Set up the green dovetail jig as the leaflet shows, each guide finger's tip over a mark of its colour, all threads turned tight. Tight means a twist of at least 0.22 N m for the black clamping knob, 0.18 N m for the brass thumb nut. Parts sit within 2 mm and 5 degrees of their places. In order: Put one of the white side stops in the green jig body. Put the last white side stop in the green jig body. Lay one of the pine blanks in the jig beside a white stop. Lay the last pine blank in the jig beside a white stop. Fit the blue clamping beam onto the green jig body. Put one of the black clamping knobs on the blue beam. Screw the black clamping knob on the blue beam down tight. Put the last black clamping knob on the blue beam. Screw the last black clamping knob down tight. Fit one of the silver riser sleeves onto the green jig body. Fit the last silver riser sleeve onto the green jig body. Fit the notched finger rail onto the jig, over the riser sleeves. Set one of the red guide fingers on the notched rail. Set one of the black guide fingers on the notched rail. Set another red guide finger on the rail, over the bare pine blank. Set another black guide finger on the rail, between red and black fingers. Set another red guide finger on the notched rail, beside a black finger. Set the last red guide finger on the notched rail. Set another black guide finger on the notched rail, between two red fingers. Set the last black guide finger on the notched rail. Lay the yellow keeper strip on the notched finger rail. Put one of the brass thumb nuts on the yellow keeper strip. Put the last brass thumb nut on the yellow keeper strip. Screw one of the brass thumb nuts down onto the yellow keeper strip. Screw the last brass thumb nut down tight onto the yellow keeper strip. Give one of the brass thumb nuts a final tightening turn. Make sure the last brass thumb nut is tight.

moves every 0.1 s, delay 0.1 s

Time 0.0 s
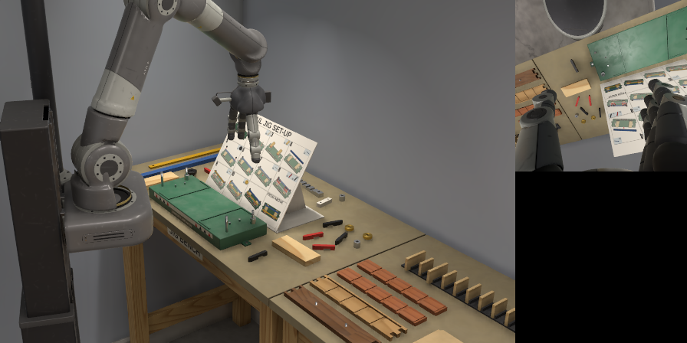C523 R497683726500600500474500597152t500408676i530590678m500590678r470590678e445567656

hold
B500500503
B500500511
B500500523
R499500501 B500500535
B500500545
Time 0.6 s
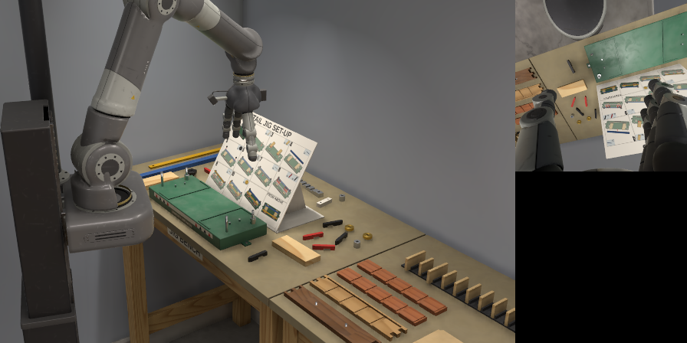C523 R492683731500600500470500595152t500408676i530590678m500590678r470590678e444567658

B500500554
R499500500 B500500561
B500500567
B500500571
B500500575
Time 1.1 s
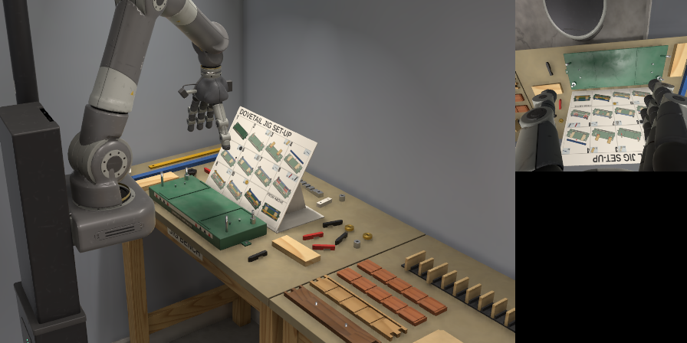C523 R466683750500600500449500586152t500408676i530590678m500590678r470590678e437567667

B500500576
B500500575
B500500572
B500500569
B500500563
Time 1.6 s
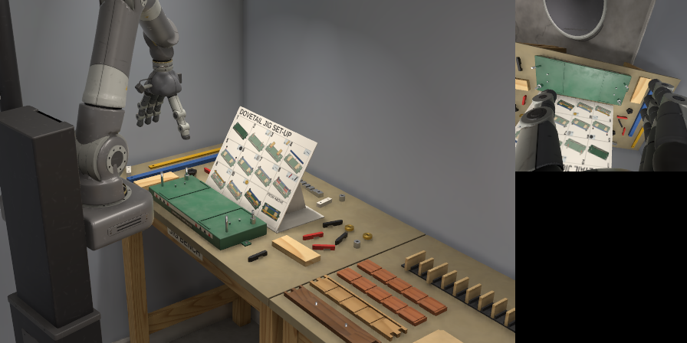C523 R430683764500600500426500568152t500408676i530590678m500590678r470590678e426567676

B500500556
B500500547
B500500537
B500500527
R502500500 B500500516
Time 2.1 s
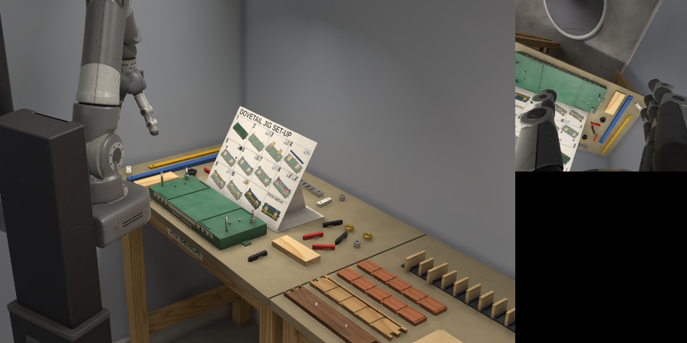C523 R404683767500600500415500553152t500408676i530590678m500590678r470590678e416567681

B502500505
B512500500
B527500499
R502501503 B541500500
B548500500
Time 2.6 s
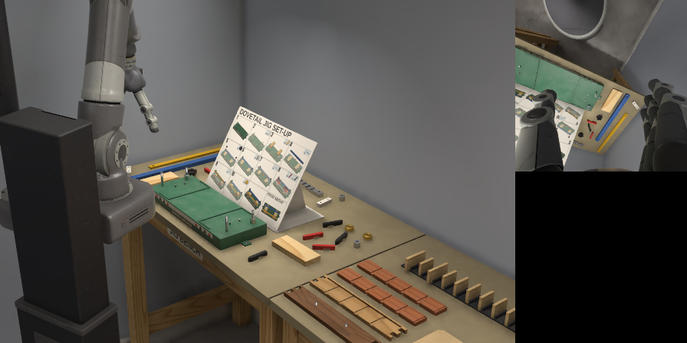C523 R406682774500600500414500551152t500408676i530590678m500590678r470590678e417567686

B548500500
B541500500
B527500501
B511500500
hold
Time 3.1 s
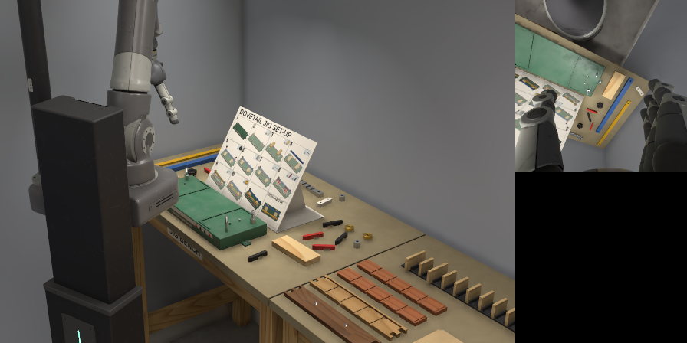C523 R418683793500600499414500551152t500408676i530590678m500590678r470590678e429567706

hold
hold
hold
hold
hold
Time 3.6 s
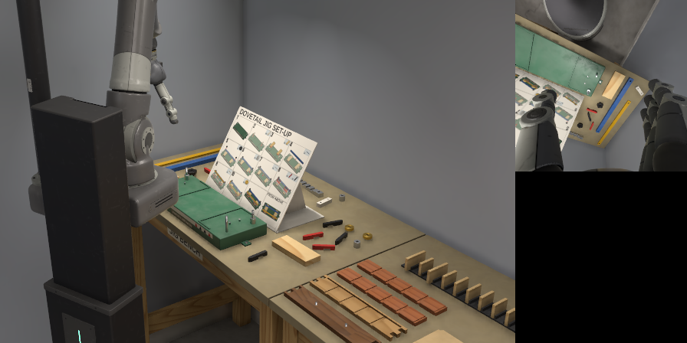C523 R417683793500600500414500551152t500408676i530590678m500590678r470590678e429567706

hold
hold
R498502504500498500500t500508500i500492500m500492500r500492500
R495505507500497500500t500512500i500488500m500488500r500488500
R494508509500497500500t500511499i500489499m500489499r500489499
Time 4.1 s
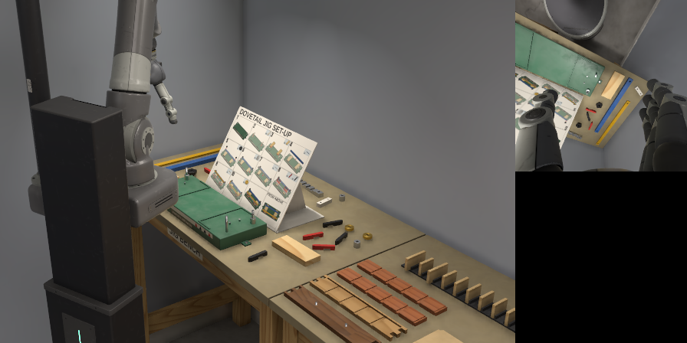C523 R416683793500600500413500550149t500412677i530585679m500585679r470585679e430568707

R495510509500496500500t500508499i500490499m500490499r500490499
R495511509500496500500t500507500i500489500m500489500r500489500
R495510509500496500500t500507500i500488500m500488500r500488500
R494510509501496500500t500507500i500488500m500488500r500488500
R494511509501497500500t500507499i500488500m500488500r500488500
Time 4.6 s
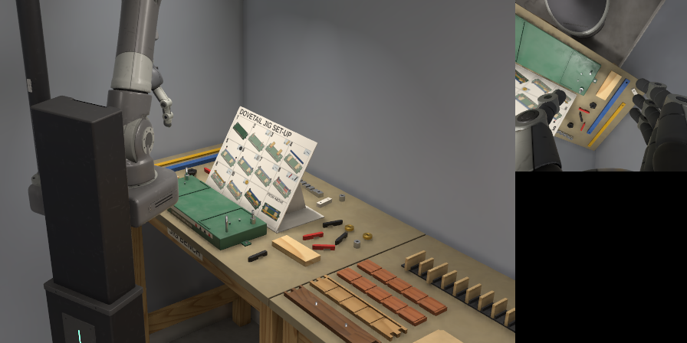C523 R413689799500600499410500543117t500426676i530566678m500566678r470566678e430571714

R495510508500497500500t500508499i500488500m500488500r500488500
R495510508500496500500t500509500i500488500m500488500r500488500
R495510509500496500500t500510500i500488500m500488500r500488500
R495510509501496500500t500511500i500488500m500488500r500488500
R495511509501497500500t500511500i500488500m500488500r500488500
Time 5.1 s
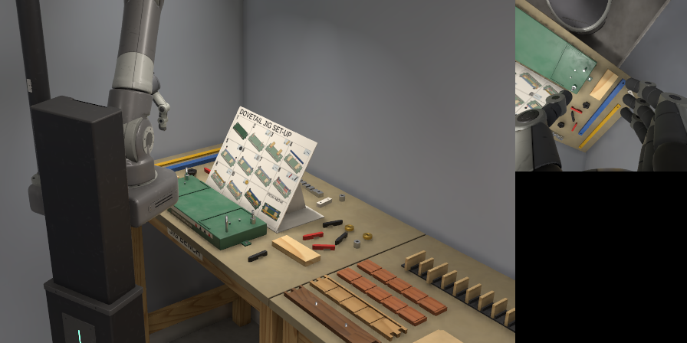C523 R410695804500600499407501537087t500437676i530548678m500548678r470548678e430575721

R495511508500497500500t500511500i500488500m500488500r500488500
R495510508500496500500t500510500i500488500m500488500r500488500
R495510508500496501500t500512500i500488500m500488500r500488500
R495510508500497501500t500512500i500490500m500490500r500490500
R495511509501497500500t500512500i500495500m500495500r500495500
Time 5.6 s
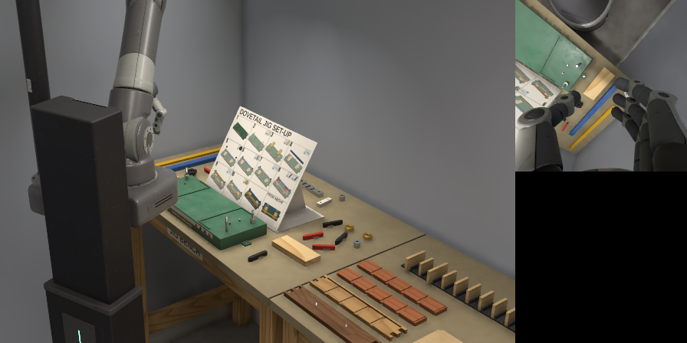C523 R407701808500600499405500530053t500453676i530530678m500530678r470530678e431579727

R495511509501496500500t500512500i500497500m500497500r500497500
R495510508500496500500t500512500
R495510509500496500500t500501500
R495511509500496500500t500506498i500496499m500496499r500496499
R494510509501497500500t500504500i500499500m500499500r500499500
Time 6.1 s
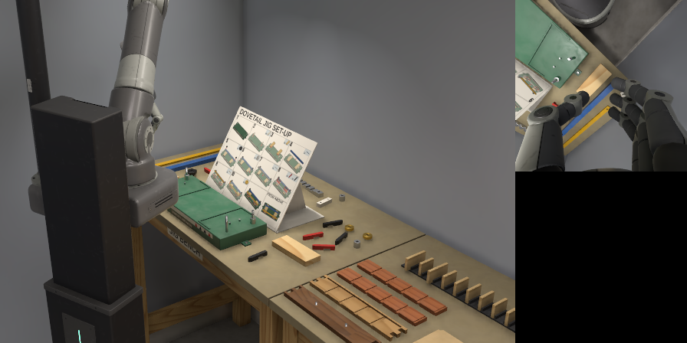C523 R405707813500600499403500523036t500466676i530525678m500525678r470525678e430585733

R495510508501497500500t500505500
R495510508500496500500t500504500
R495511509500496500500t500505498i500498499m500498499r500498499
R495511509501497500500t500502500i500501500m500501500r500501500
R495510508501497500500
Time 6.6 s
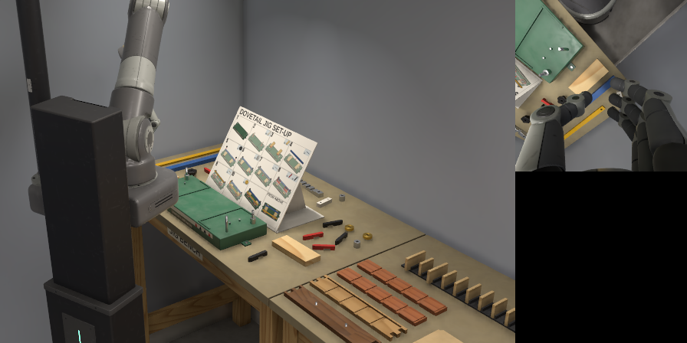C523 R401713818500600500401500516027t500473675i530523677m500523677r470523677e429590739

R495510507500496500500
R495511508500496500500
R495510509500496500500
R495510509500496500500
R495510509501497500500
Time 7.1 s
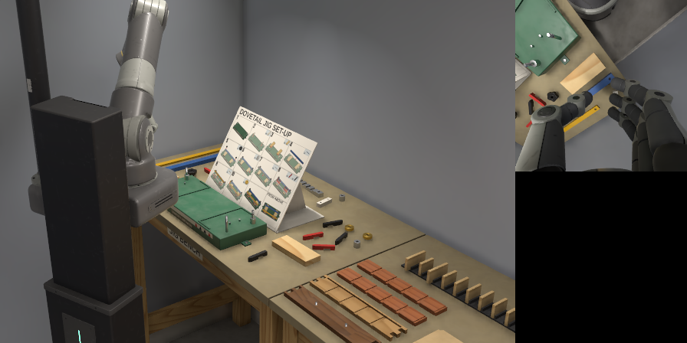C523 R399719823500600499400500509029t500473676i530525678m500525678r470525678e428596745

R495511509501497500500
R495511508500496500500
R495510508500496500500
R495510509500497500500
R495510509501497500500
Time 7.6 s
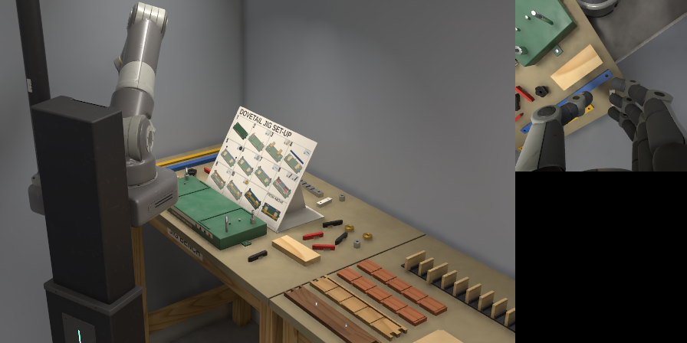C523 R396725828500600499400500502029t500473676i530525678m500525678r470525678e426603750

R495511508501496500500
R495510508500496500500
R495510509500497500500
R495511509500497500500
R495511508500496501500
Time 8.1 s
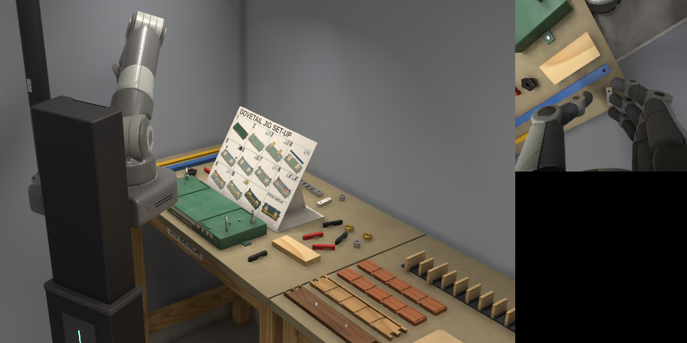C523 R393731833501600499400500496029t500473676i530525678m500525678r470525678e424610754

R495510509501496501500
R495510509501496500500
R494511508500496500500
R495510508500497500500
R495510508501497500500
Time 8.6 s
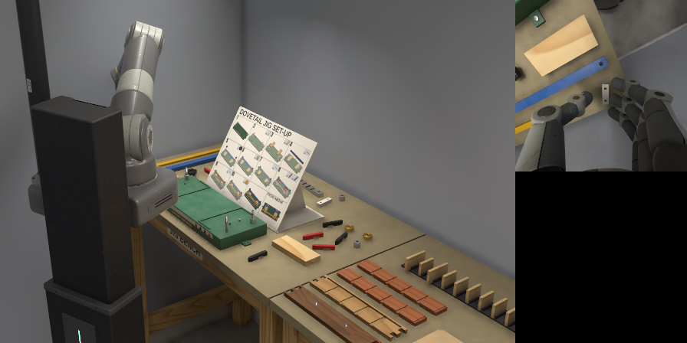C523 R389737838500600499401500488029t500473676i530525678m500525678r470525678e422618758

R495511508501497500500
R495511508500497500500
R496511509500496500500
R496512507
R497512505501498500500
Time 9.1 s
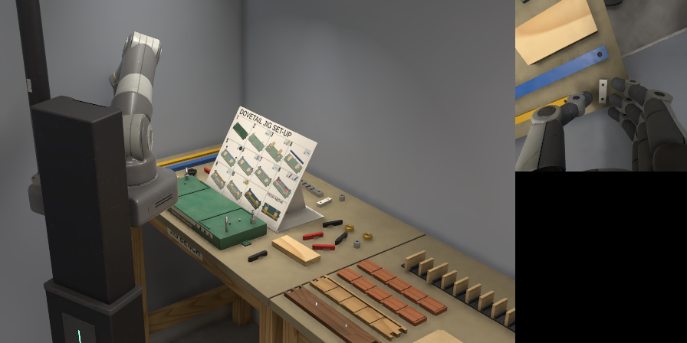C523 R387743842500600499402500482029t500473676i530525678m500525678r470525678e419626761

R498511504501498500500
R499507501
R500502500
hold
hold
R500506501
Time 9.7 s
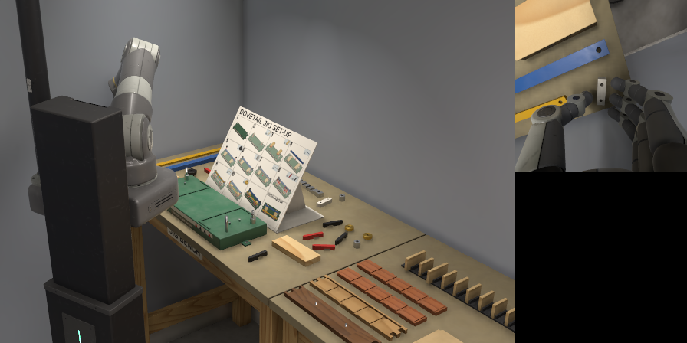C523 R386747844500600500402500480029t500473676i530525678m500525678r470525678e417631763

R500512501
R500513500
R500509500500500500500
R500507500
R500506500
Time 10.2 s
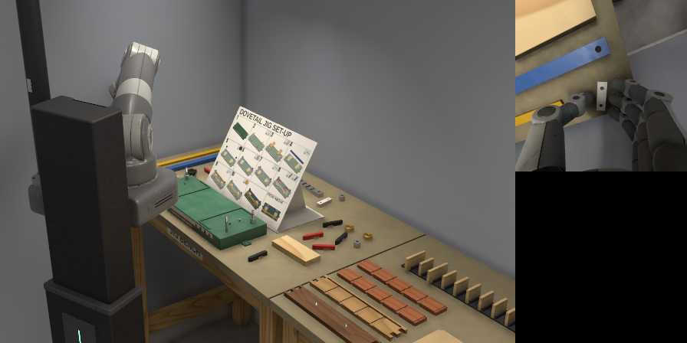C523 R386752844500600500402500480029t500473676i530525678m500525678r470525678e417634763

hold
hold
Rt500507500i500496500m500496500r500496500
Rt500509500
Rt500504500i500496500m500496500r500496500
Rt500504500i500496500m500496500r500496500
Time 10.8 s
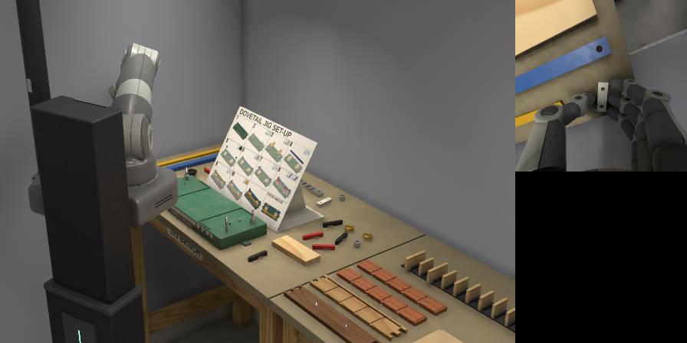C523 R386753844500600500402500480021t500478676i530522678m500522678r470522678e417635764

Rt500504500i500496500m500496500r500496500
Ri500496500m500496500r500496500
Rt500505498i500498499m500498499r500498499
R498503499t500514495i500494498m500494498r500494498
Rt500521490i500490496m500490496r500490496
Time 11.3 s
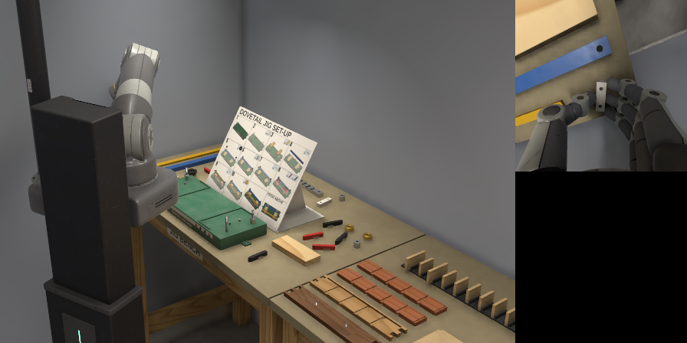C523 R386753844501600500402501480014t500480675i530518678m500518678r470518678e417635764

Rt500521491i500490496m500490496r500490496
R499500499i500490496m500489496r500489496
R499497499t500519492
R500494500
R500491500
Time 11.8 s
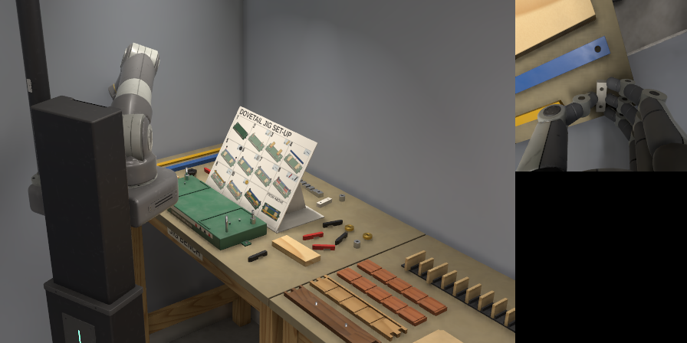C523 R386752844500600500402500480011t500482675i530517677m500517677r470517677e417635764

R500490500
R500490500
R501491500
R501494500
R500497499
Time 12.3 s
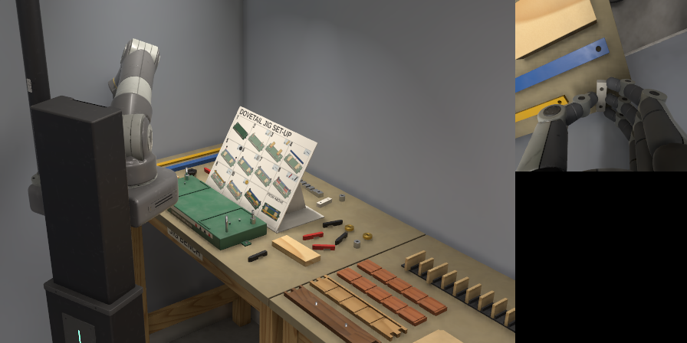C523 R386747844500600500402500480011t500482675i530517677m500517677r470517677e417632763

hold
R500499500
hold
hold
R504496490500502500500
R509491478500505500500
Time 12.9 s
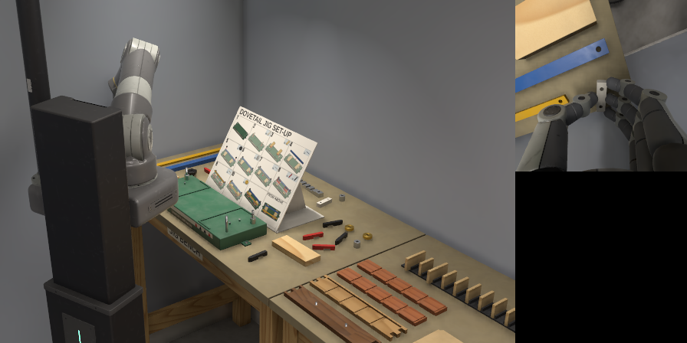C523 R386747843500600500402500480011t500482675i530517677m500517677r470517677e417631763

R514487467500507500500
R517488459500509501500
R518489456500510501500
R518489454500510500500
R519489453499510500500
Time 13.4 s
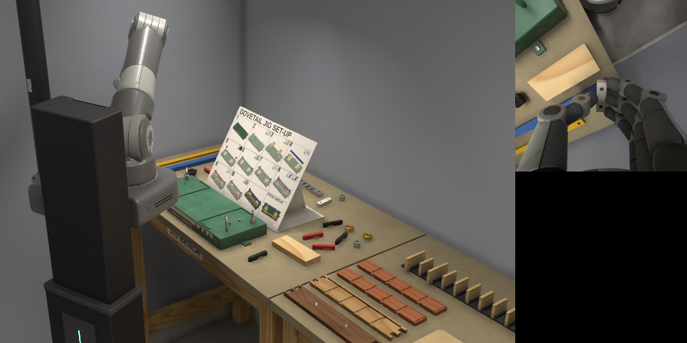C523 R394741823499600501400499496011t500482675i530517677m500517677r470517677e425610754

R519489453499510501500
R520490454499510500500
R521490454499510500500
R523492456499510501500
R527495458499511501500
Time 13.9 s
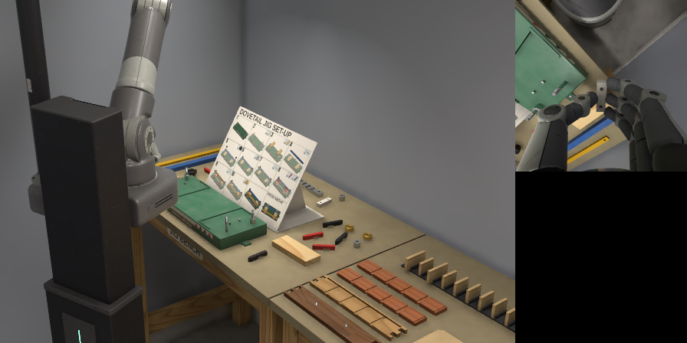C523 R406735797499600502401499516011t500482675i530517677m500517677r470517677e431591740

R530497459499511500500
R532499460499511500500
R533500461499511500500
R534500462500511500500
R534500462500511501500
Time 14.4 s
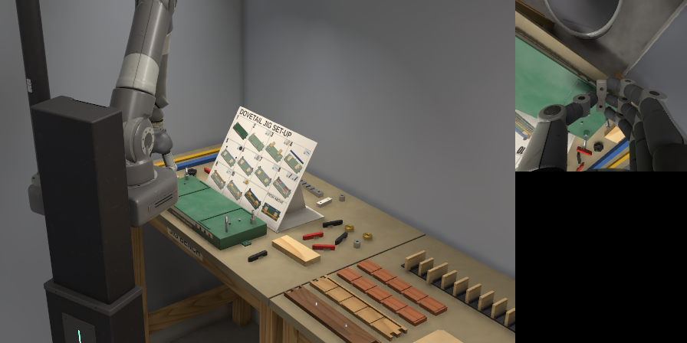C523 R424734775498600502407498537011t500482675i530517677m500517677r470517677e437580727

R534500462499511501500
R535500464499510500500
R537500466499510500500
R540500468499511500500
R543500471500511500500
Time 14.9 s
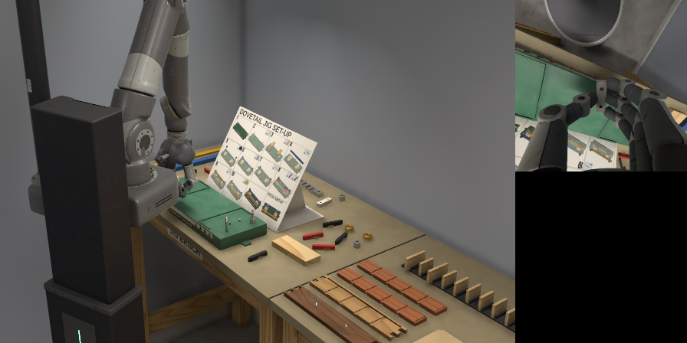C523 R444734755497600502417497555011t500482675i530517677m500517677r470517677e445575715

R544500473500511501500
R544500475499510501500
R544500474499510500500
R543500475500510500500t500518492
R541500477500509500500
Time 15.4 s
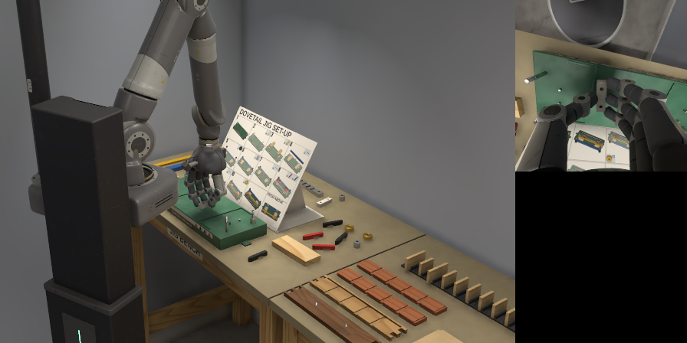C523 R468734740496600503430496571011t500482675i530517677m500517677r470517677e458574703

R537501479499509500500
R530503482499507500500
R523505486500505499500
R516507491500504499500
R508508496
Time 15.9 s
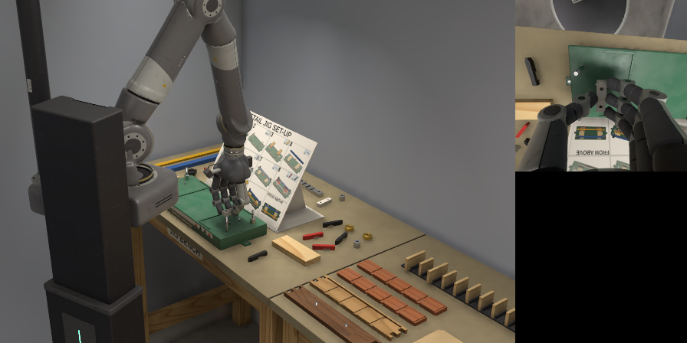C523 R486736730496600503440495580011t500482675i530517677m500517677r470517677e468575695

R503508499
R501507500
R500505499
hold
hold
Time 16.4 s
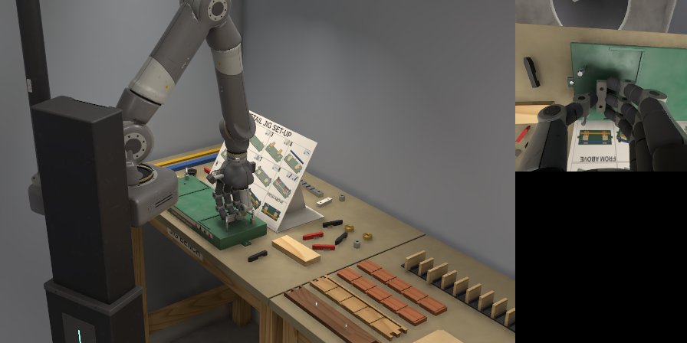C523 R487740729497600503441496581011t500482675i530517677m500517677r470517677e471578697

hold
R500501501500501499500
R500503502
R500504501
R500504500
R500504500
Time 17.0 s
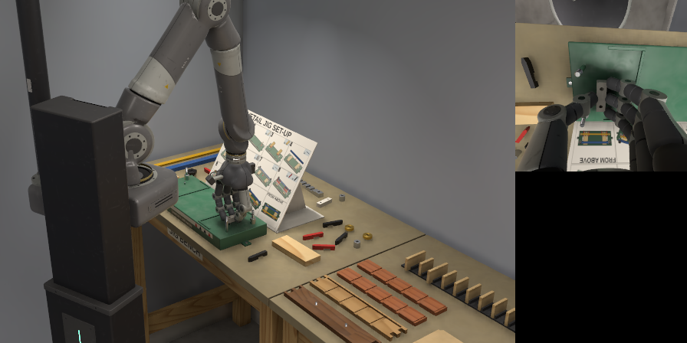C523 R487741730498600503442496581011t500482675i530517677m500517677r470517677e471579699

R500505500
R500506500
R500505500
hold
hold
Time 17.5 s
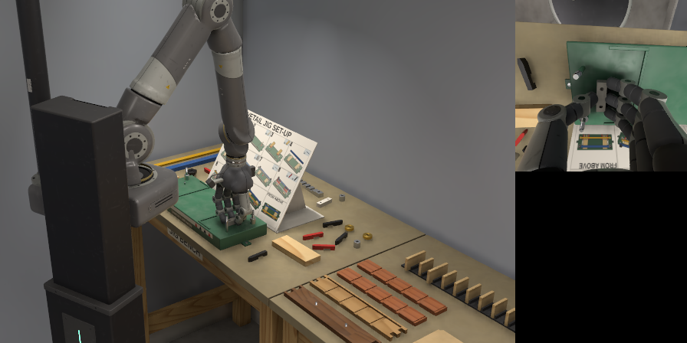C523 R487743730498600503442496581011t500483674i530517677m500517677r470517677e472580701

Rt500509497i500495498m500494498r500494498
Rt500501500i500499500m500499500r500499500
Rt500498500i500501500m500501500r500501500
Rt500497500i500502500m500502500r500502500
Rt500496500i500503499m500503499r500503499
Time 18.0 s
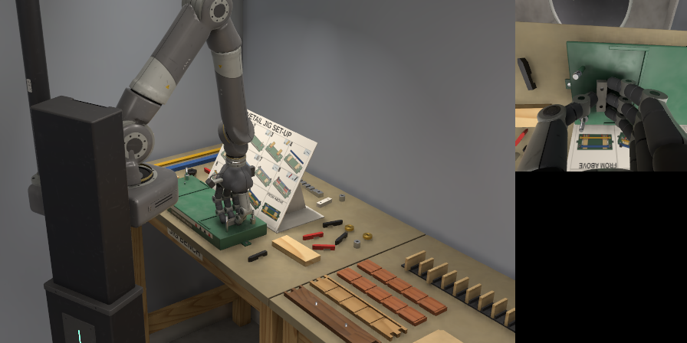C523 R487743730498600503442497581013t500482674i530518678m500519678r470519678e472580701

Rt500493501i500505500m500505500r500505500
Rt500491502m500505500r500506500
R500502500t500489503i500504501r500504501
Rt500489503
Rt500488503
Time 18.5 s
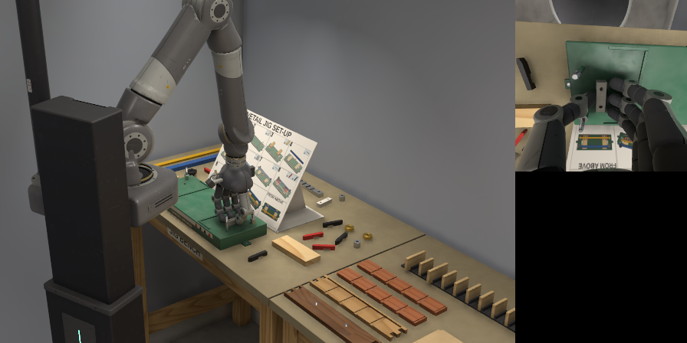C523 R487743730498600503442496581022t500479674i530524678m500524678r470525678e472580701

R501497499t500488503
R501488500500501500500t500488504
R504476502500506500500t500497502
R510466505500514501500t500504500
R517460509499523501500t500506499
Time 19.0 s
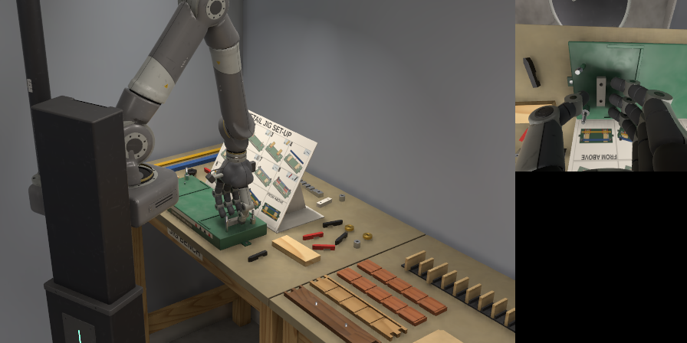C523 R488737730498600503445497583035t500466677i530525678m500525678r470525678e469577697

R523458513499531501500
R526458515499535501500t500503499
R528457515498537500500
R528457515498537500500
R528458516499537500500
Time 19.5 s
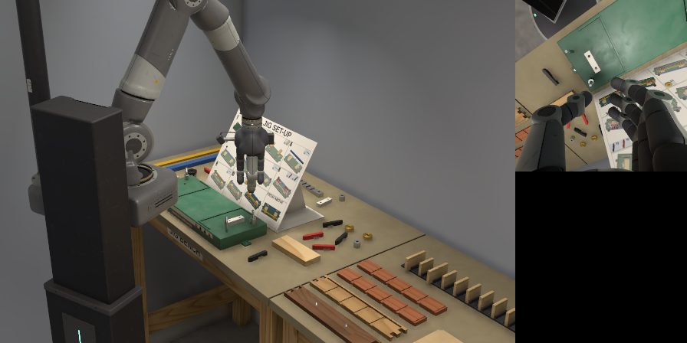C523 R500714737499600502501498600029t500472676i530525678m500525678r470525678e457569691

R529459516499537500500
R530461517499537500500
R533464520499538500500
R535469522500537500500
R537472524500536500500
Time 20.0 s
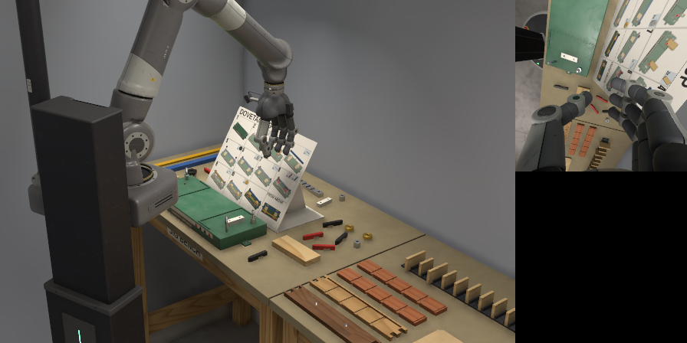C523 R517692747500600501567500574029t500472676i530525678m500525678r470525678e454568693

R538474525500536500500
R539478527500537500500
R540484529500538500500
R539497530500539500500
R536513532500540500500
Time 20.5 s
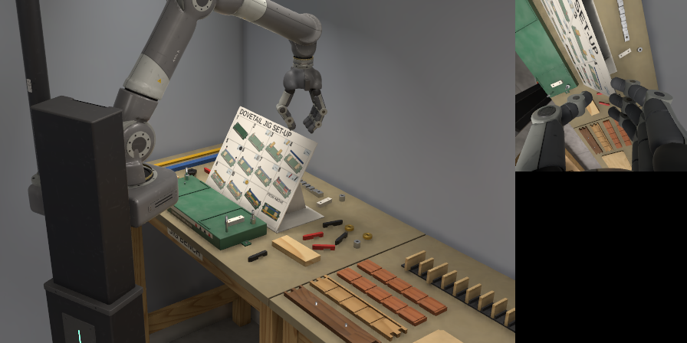C523 R538678762499600501599501511029t500472676i530525678m500525678r470525678e463577705

R532525532500539499500
R528533531500536499500
R524539527500532499500
R520544521500526499500
R514549515501517499500
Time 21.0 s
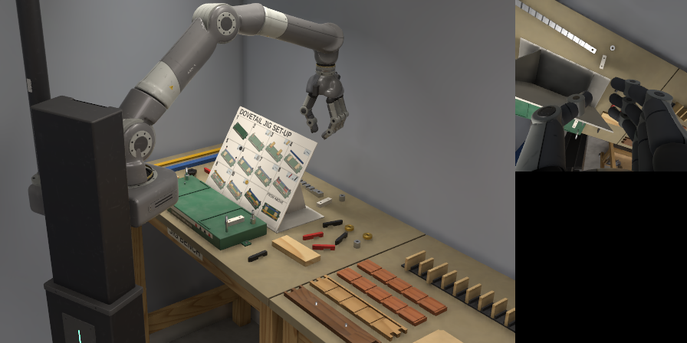C523 R555691778499600499582501443029t500472676i530525678m500525678r470525678e477599724

R507552508501509499500
R503554502
R501554500
R500553499
R500551499
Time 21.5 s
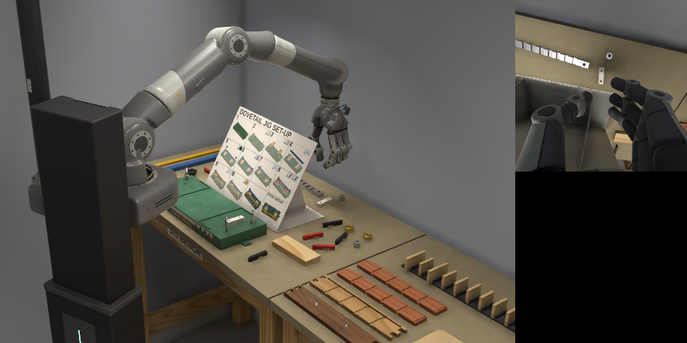C523 R559719783499600500571500429029t500472676i530525678m500525678r470525678e483615731

R500547499500500499500
R499540499
R499531500
R500522500
R500514499
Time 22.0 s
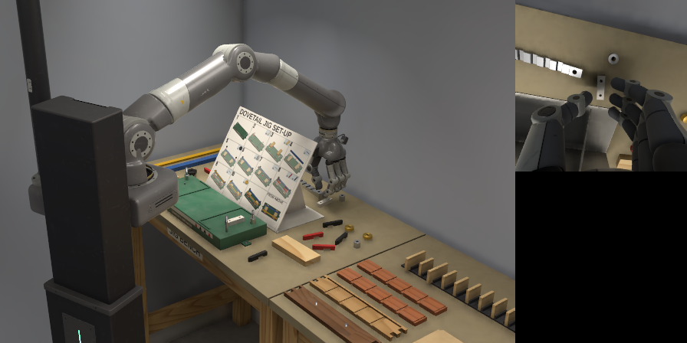C523 R559743783500600499571500429029t500472676i530525678m500525678r470525678e487627735

hold
hold
hold
hold
R499507500
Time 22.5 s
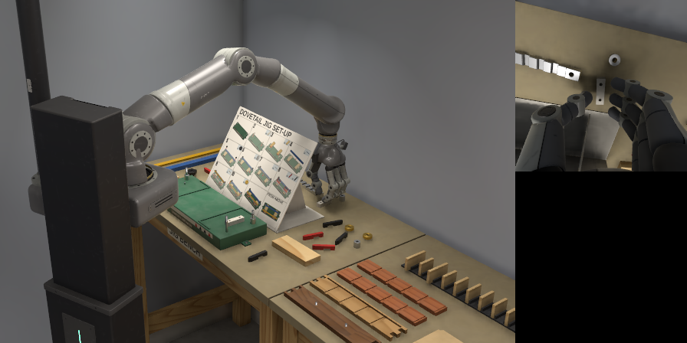C523 R559747783500600500571500429029t500472676i530525678m500525678r470525678e487629735

R498512500
R498513500
R499509500
R500507500
R500505500
